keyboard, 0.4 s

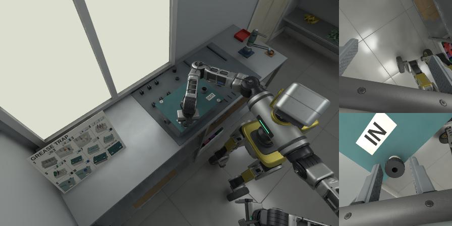R 109 1026 539, 0 100 0, 99 0 10, 42. L 305 956 58, -30 95 9, 7 -7 99, 110. Base. Camera 1219, 1 86 51, 100 -1 0

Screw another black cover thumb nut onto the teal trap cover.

R> a6 r56 w71 q21 z8
